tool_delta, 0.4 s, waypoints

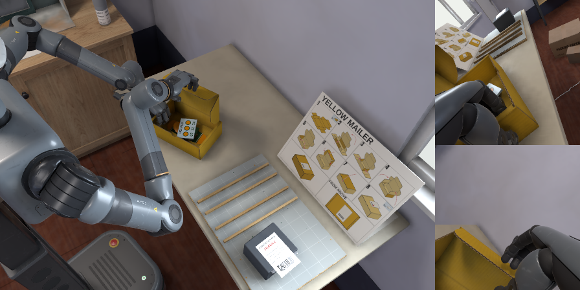R -117 911 885, 19 94 29, 51 -35 79, 36, tips 16 21 124, 26 73 125, 6 74 124, -15 73 121. L -233 1128 933, 2 100 1, -83 1 56, 3, tips 17 -34 123, 24 -54 124, 6 -54 123, -13 -54 121. Base. Camera 2019, 0 81 59, 100 0 0

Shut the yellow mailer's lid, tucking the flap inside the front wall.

R452525488500505486511t500494500i501505500m500505500r500505500 L497499502499501500502t500501500i500498500m500499500r500499500 B500500500
